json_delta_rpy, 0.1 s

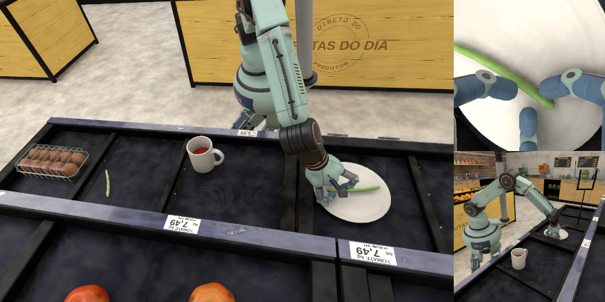R 129 594 18, -40 29 -87, 59 -64 -49, 25, tips 0 -20 131, 18 8 132, -19 10 132. Camera 553 787 657, -30 -59 -74, -83 55 -10

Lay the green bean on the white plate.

{"arm": {"position": {"x": -0.3, "y": -2.3, "z": 13.6}, "grip": 0.50, "thumb": {"thumb_x": 0.0, "thumb_y": -4.2, "thumb_z": 5.3}, "index": {"index_x": 4.2, "index_y": 2.5, "index_z": 4.8}, "middle": {"middle_x": -3.4, "middle_y": 1.7, "middle_z": 4.5}}}
